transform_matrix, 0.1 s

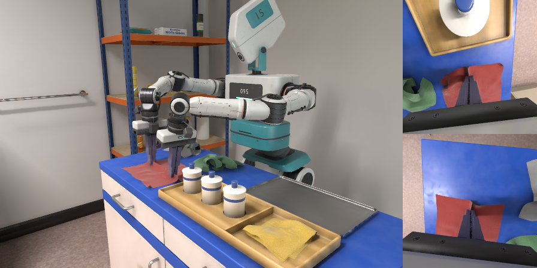R 594 -73 21, 1 0 -100, -100 6 -1, 2. L 603 99 24, 1 -23 -97, 100 -5 2, 2. Base. Camera 1114 934 404, -59 -77 -24, -79 61 -1
right matrix: -0.057 -0.998 0.013 0.594 -0.998 0.057 -0.001 -0.073 0.000 -0.013 -1.000 0.021; gripper: 0.002
left matrix: 0.056 0.998 0.006 0.603 0.973 -0.053 -0.227 0.099 -0.226 0.019 -0.974 0.024; gripper: 0.002
base: 0.000 0.000 0.000

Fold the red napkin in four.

right matrix: -0.057 -0.997 0.045 0.596 -0.998 0.057 -0.003 -0.073 0.000 -0.045 -0.999 0.040; gripper: 0.000
left matrix: 0.063 0.997 0.037 0.604 0.972 -0.053 -0.229 0.099 -0.226 0.050 -0.973 0.043; gripper: 0.000
